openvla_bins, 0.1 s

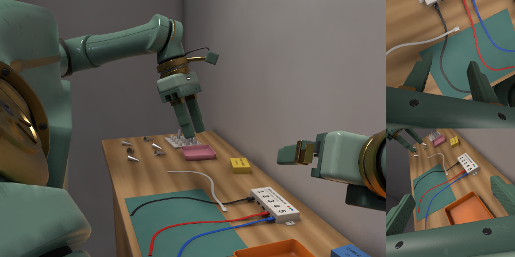R 173 47 508, -13 10 99, 97 20 11, 110. L 2 3 860, 31 95 6, -37 18 -91, 51. Camera 403, 0 -96 -27

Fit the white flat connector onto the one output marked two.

128 128 128 128 128 128 255 133 134 127 129 143 132 93
